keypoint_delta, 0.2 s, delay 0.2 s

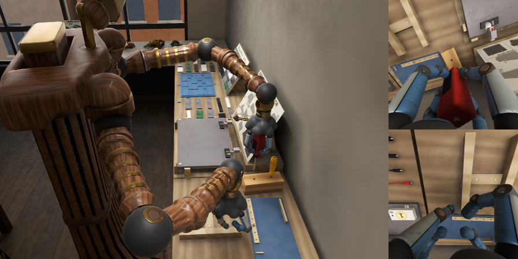R 119 968 747, 0 100 0, 67 0 74, 15, tips 0 0 178, 34 0 132, 0 34 132, -34 0 132. L 279 844 1064, -1 100 2, -48 -2 88, 35, tips 0 30 176, 26 -1 176, -1 -25 176, -29 1 176. Base. Camera 1097, 0 57 82, 100 1 0

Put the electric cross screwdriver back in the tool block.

R500499501496500497503500503t500499501i500500500m500500500r500500500 L503518488510500487495499512t499478488i467500478m500530481r534499478 B500500500
